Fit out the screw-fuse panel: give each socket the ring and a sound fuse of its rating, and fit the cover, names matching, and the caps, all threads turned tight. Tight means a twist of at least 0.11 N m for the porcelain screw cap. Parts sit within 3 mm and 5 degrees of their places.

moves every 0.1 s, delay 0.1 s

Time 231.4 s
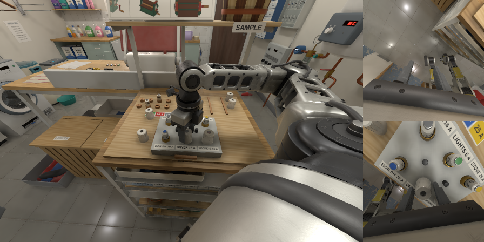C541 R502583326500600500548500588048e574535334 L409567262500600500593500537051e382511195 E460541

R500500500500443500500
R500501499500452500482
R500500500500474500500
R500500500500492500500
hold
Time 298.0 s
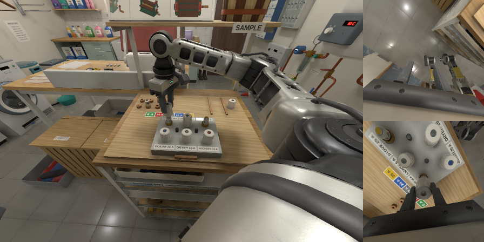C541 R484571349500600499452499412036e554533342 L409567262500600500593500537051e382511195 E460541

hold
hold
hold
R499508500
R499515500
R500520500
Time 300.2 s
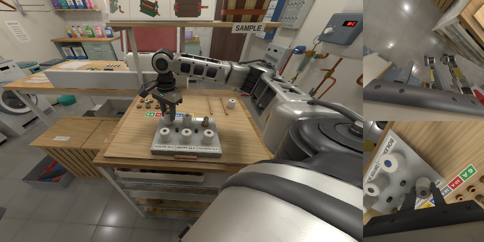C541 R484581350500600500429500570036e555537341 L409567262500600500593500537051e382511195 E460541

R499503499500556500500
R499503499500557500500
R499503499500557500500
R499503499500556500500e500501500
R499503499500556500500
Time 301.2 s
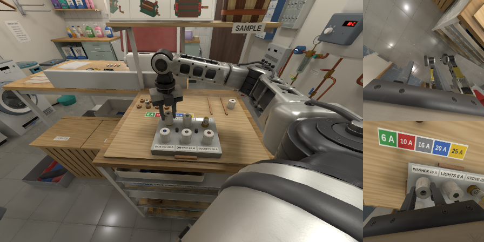C541 R484581349500600500598499522036e554538341 L409568262500600500593500537051e382511195 E460541

R499503500500556500500
R499503500500556500500e500500500
R499503500500556500500
R499503500500557500500
R499503500500553500500
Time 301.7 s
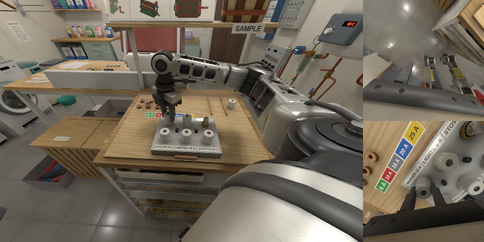C541 R484581349500600500567499426036e554539341 L409568262500600500593500537051e382511195 E460541

R499503500500533500500
hold
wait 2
R500500500
hold
hold
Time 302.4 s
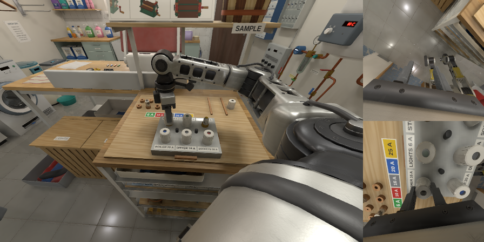C541 R484581349500600499522499403036e554539341 L409568262500600500593500537051e382511195 E460541

hold
R500500500500500500512
hold
hold
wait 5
R499501500500491500500
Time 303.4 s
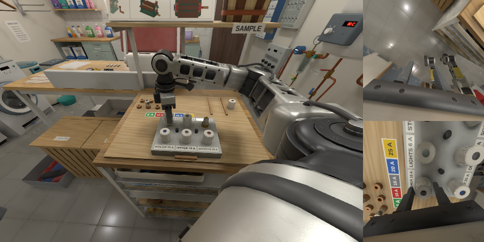C541 R484582349500600500522499403048e554539341 L409568262500600500593500537051e382511195 E460541

R499502500500469500500
R499502500500450500500
R500501500500443500500
R500501500500442500500
R500501500500442500500e502497500
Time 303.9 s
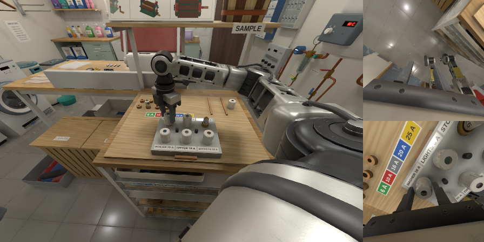C541 R484582349500600500577500436048e554540341 L409568262500600500593500537051e382511195 E460541

R500500500500442500500
R500500500500443500500
R500500500500443500500
R500500500500442500500
R500500500500442500500e502497500
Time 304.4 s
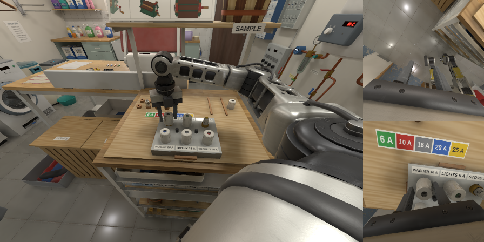C541 R484582349500600500592500540048e554539341 L409568262500600500593500537051e382511195 E460541

R500500500500442500500
R500500500500442500500
R500501500500443500500
R500500500500443500500
R500500500500442500500e501497500
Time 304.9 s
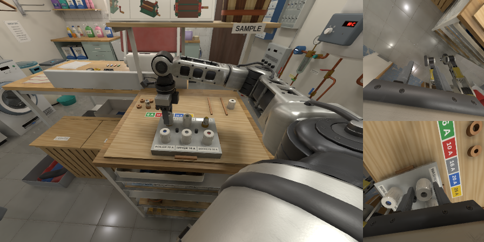C541 R484583349500600500506500600048e555539341 L409568262500600500593500537051e382511195 E460541

R500500500500442500500
R500500500500442500500
R500501500500442500500
R500501500501442500500
R500500500501443500500e502497500
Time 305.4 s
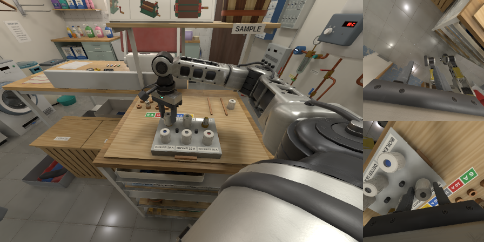C541 R484583349500600500413500549048e555539341 L409568262500600500593500537051e382512195 E460541

R500500500500443500500
R500500500500442500500
R500500500500442500500
R500500500500442500500
R500500500500442500500e501498500
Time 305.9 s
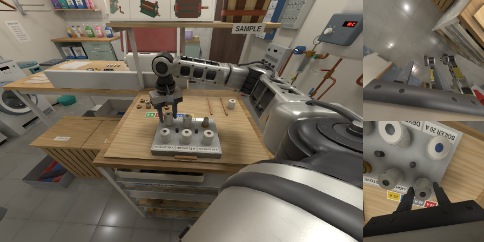C541 R484583349500600500417500445048e555538341 L409568262500600500593500537051e382511195 E460541

R500501500500452500482
R500500500500474500500
R500500500
hold
R500500499500510500500
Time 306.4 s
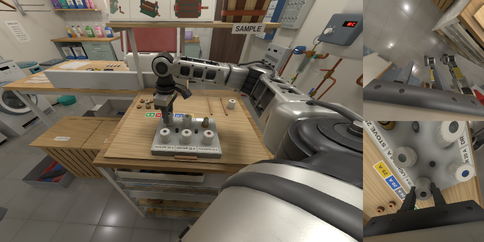C541 R484583349500600500470500405036e555538341 L409568262500600500593500537051e382512195 E460541

R500500499500532500500
R500500499500550500500
R500500499500557500500e501499500
R500500499500559500500
R499500499500559500500
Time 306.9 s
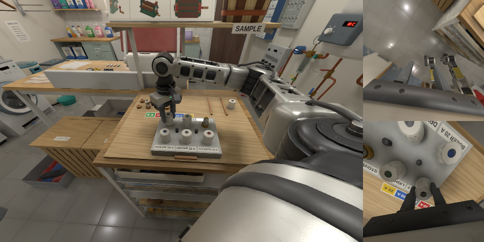C541 R484583349500600500418500443036e555538341 L409568262500600500593500537051e382511195 E460541

R499500499500558500500
R499500499500558500500e500500500
R499500499500558500500
R499500499500559500500
R498500499500559500500
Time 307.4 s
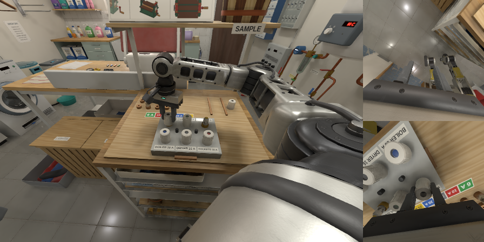C541 R484584349500600500412500547036e555538341 L409568262500600500593500537051e382512195 E460541

R498500499500558500500e498498501
R498500499500558500500
R498500499500559500500
R498500499500559500500
R498500500500558500500
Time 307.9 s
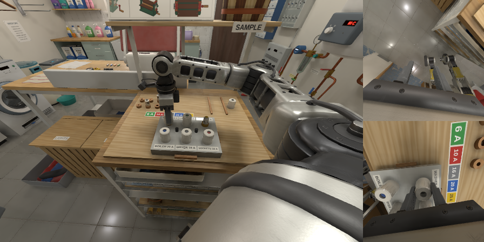C541 R484583349500600500504500600036e555538341 L409567262500600500593500537051e382511195 E460541

R498500500500558500500
R498500500500559500500e499499500
R498500500500559500500
R498500501500558500500
R498500501500558500500
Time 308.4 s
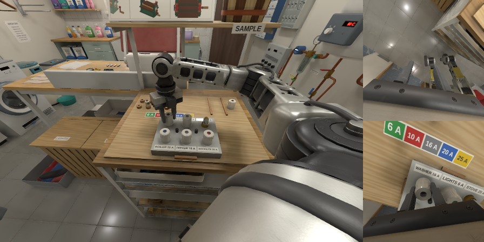C541 R484584349500600500586500551036e555539341 L409568262500600500593500537051e382511195 E460541

R498500501500559500500
R499500501500559500500e501500500
R499500501500559500500
R499500501500559500500
R499500501500558500500
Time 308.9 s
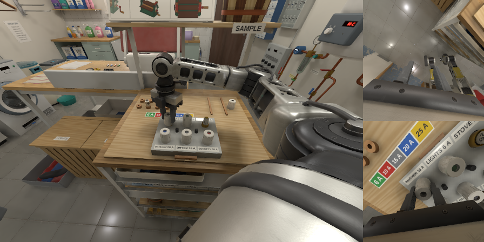C541 R484584349500600500584500446036e555540341 L409568262500600500593500537051e382511195 E460541

R500500500500549500500e500499500
R500500500500526500500
R500500500500507500500
hold
hold
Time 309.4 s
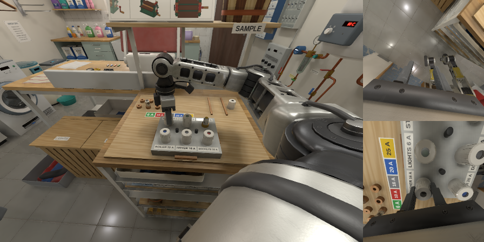C541 R484584349500600500521500402036e555540341 L409568262500600500593500537051e382511195 E460541

R500500500500500500512
hold
hold
hold
R500500500500491500500
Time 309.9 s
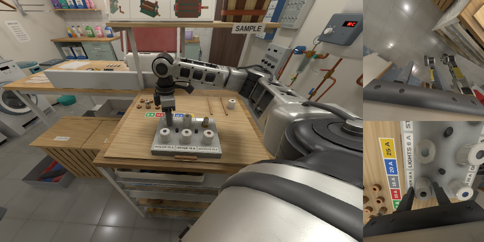C541 R484584349500600500521500402048e555540341 L409568262500600500593500537051e382511195 E460541

R500500500500468500500
R500500500500449500500
R500499500500443500500
R500499500500443500500e501497500
R500500500500442500500
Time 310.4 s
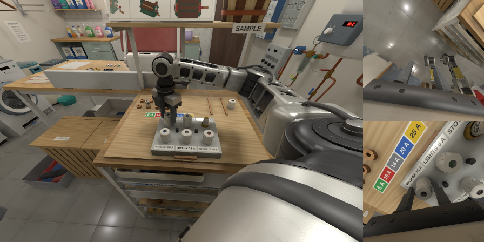C541 R484584349500600500583500444048e555541341 L409568262500600500593500537051e382512195 E460541

R500500500500442500500
R500500500500442500500
R500500500500442500500
R500500500500442500500e500495501
R500499500500442500500
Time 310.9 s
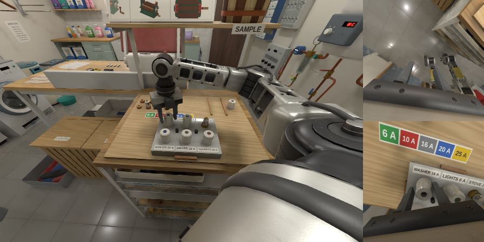C541 R484584349500600500592500539048e555540341 L409568262500600500593500537051e382512195 E460541

R500499500500443500500
R501500500500443500500
R501500500500442500500
R500500500500442500500
R500500500500442500500e500497500
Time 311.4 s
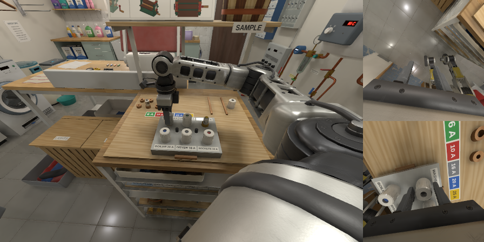C541 R484583349500600500495500600048e555538341 L409567262500600500593500537051e382511195 E460541

R500500500500442500500
R500499500500442500500
R500500500500442500500
R500500500500443500500
R500500500500443500500e502497500
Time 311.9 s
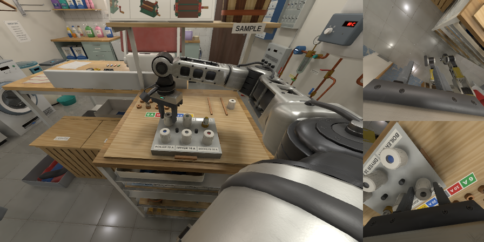C541 R484583349500600500413500550048e555538341 L409568262500600500593500537051e382511195 E460541

R500499500500442500500
R501499500500442500500
R500500500500442500500
R500500500500442500500
R500500500500442500500e501498500
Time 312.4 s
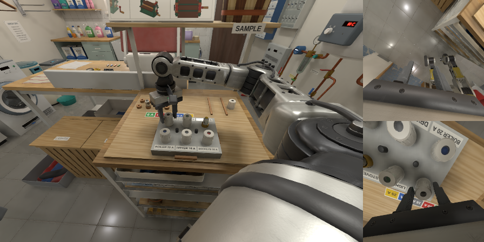C541 R484583349500600500423500436048e555538341 L409568262500600500593500537051e382511195 E460541

R500500500500451500482
R500499500500474500500
hold
hold
R500500500500509500500
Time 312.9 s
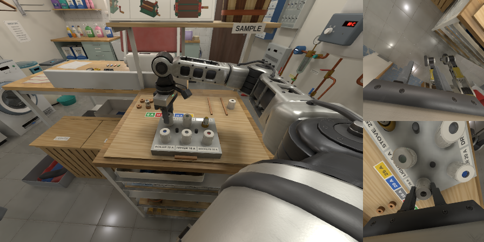C541 R484583349500600500469500405036e555537341 L409568262500600500593500537051e382511195 E460541

R500500500500532500500
R500500500500551500500
R500500500500557500500e501498500
R500500500500558500500
R500500500500558500500
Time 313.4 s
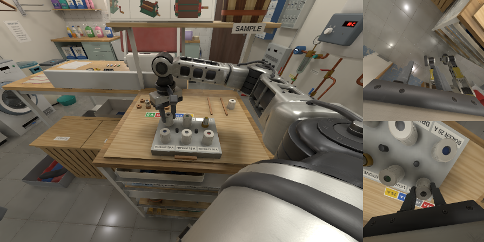C541 R484583349500600500412500453036e555538341 L409568262500600500593500537051e382511195 E460541

R500500500500558500500
R500500500500558500500
R500500500500558500500e501499500
R500500500500558500500
R500500500500557500500
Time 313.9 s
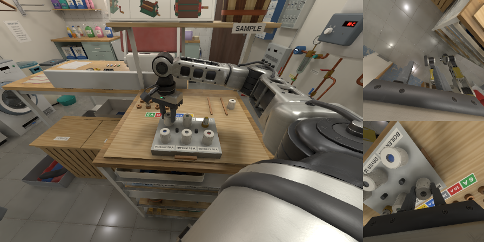C541 R484583349500600499419500558036e555538341 L409568262500600500593500537051e382511195 E460541

R500500500500557500500
R500500500500558500500
R500500500500558500500e500498500
R500500500500558500500
R500500500500558500500
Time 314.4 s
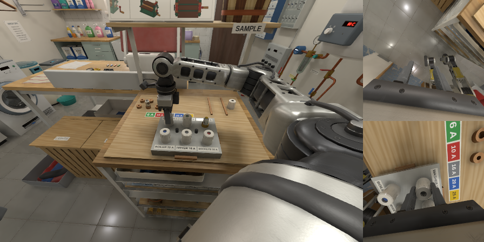C541 R484584349500600500515500599036e555539341 L409568262500600500593500537051e382512195 E460541

R500500500500558500500
R500500500500558500500
R500500500500558500500
R500500500500558500500e500498500
R500500500500558500500
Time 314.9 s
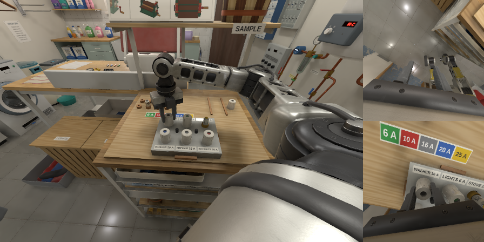C541 R484584349500600500595500530036e555540341 L409568262500600500593500537051e382512195 E460541

R500500500500558500500
R500500500500558500500
R500500500500558500500
R500500500500558500500e498498501
R500500500500558500500
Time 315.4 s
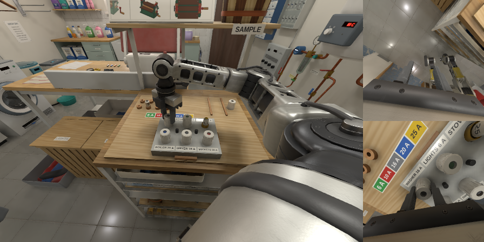C541 R484584349500600500577500436036e555541341 L409569262500600500593500537051e382512195 E460541

R500500500500549500500
R500500500500526500500
hold
hold
R500500500500500500512
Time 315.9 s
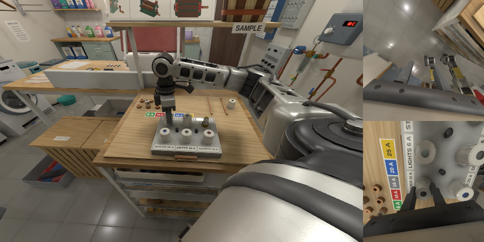C541 R484584349500600500521500402036e555540341 L409568262500600500593500537051e382511195 E460541

hold
R500500500500498500500
R500500500500480500500
R500500500500457500500
R500500499499445500500
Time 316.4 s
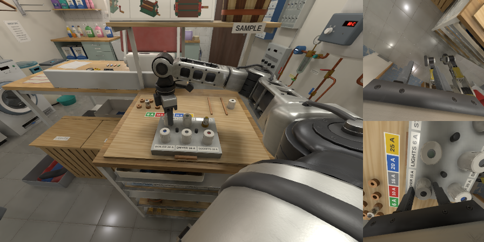C541 R484584349500600501542500409048e555540341 L409568262500600500593500537051e382511195 E460541

R500500499499443500500
R500500500500442500500e502496500
R500500500500442500500
R500499500500442500500
R500500500500442500500
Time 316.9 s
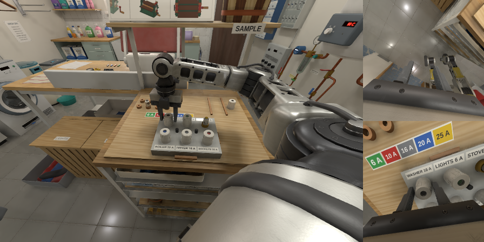C541 R484584349500600500599500485048e555540341 L409568262500600500593500537051e382511195 E460541

R500500500500443500500
R500500500500443500500e501498500
R500500500500442500500
R500500500500442500500
R500500500500442500500
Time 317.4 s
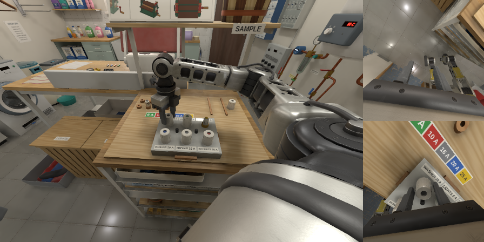C541 R484584349500600500549500587048e555539341 L409568262500600500593500537051e382512195 E460541

R500500500501444500483e501497500
R500500500501462500500
hold
hold
R500500500
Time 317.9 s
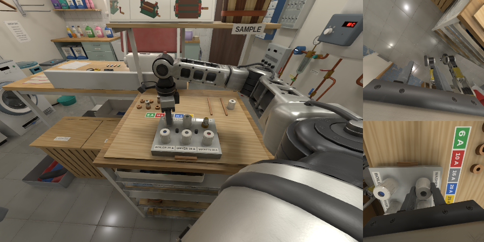C541 R484584349500600501484499599036e555539341 L409569262500600500593500537051e382512195 E460541

R500500500500518500494
R500500500500540500500
R500500500499551500500
R500500500499553500500e501500500
R500500499500554500500
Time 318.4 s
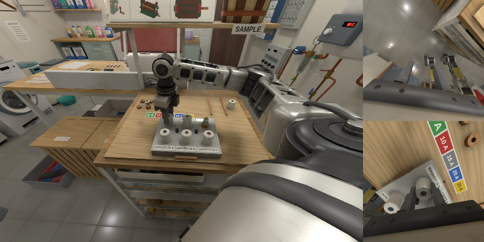C541 R484584349500600500543500590036e555540341 L409568262500600500593500537051e382512195 E460541

R500500499500554500500
R500500500500553500500
R500500500500553500500e501500500
R500500500500553500500
R500500500500553500500
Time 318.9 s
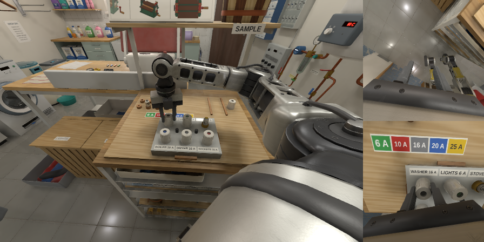C541 R484584349501600500599499511036e555540341 L409568262500600500593500537051e382511195 E460541

R500500500500548500500
R500500500500541500500
R500500500500535500500e502498500
R500500499500529500500
R500500500500518499500
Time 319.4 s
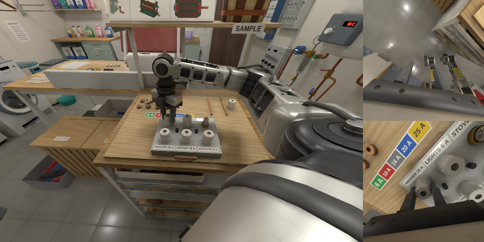C541 R484584349500600500578500438036e555540341 L409568262500600500593500537051e382511195 E460541

R501500500500508500500
hold
R501500501
R501500501500502499514
hold
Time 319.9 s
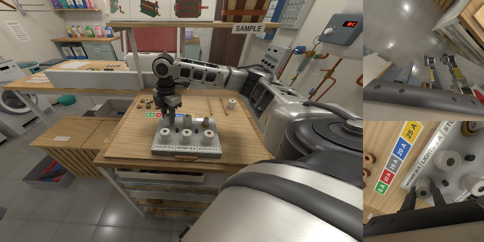C541 R484584349500600500572500431036e555540341 L409568262500600500593500537051e382511195 E460541

hold
hold
hold
hold
R500490500
R500479500
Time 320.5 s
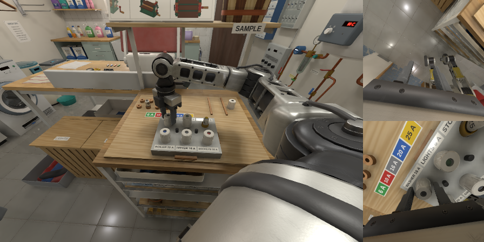C541 R484584349500600500571499429050e555540341 L409568262500600500593500537051e382511195 E460541

R500470500500499500500
R504467501500495500500
R517478509500485500500
R531493517500475500500
R541503521500467500500
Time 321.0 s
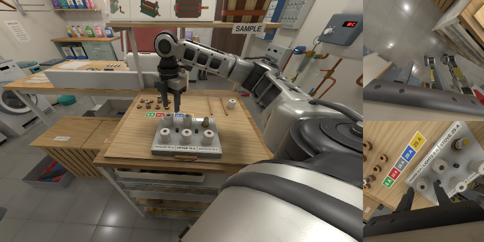C541 R489570352500600500581500442050e556535341 L409568262500600500593500537051e382511195 E460541

R546507523500463500503
R547508524500462500500
R547508525500461500500
R547508525500461500500
R547508524500461500500
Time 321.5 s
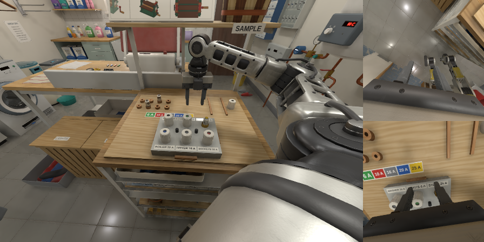C541 R515574365500600500600500509053e575535333 L409568262500600500593500537051e382511195 E460541

R547508524500461500500
R547508525500461499500
R546508525501461499500
R546508524501461500500
R547508524500461500500
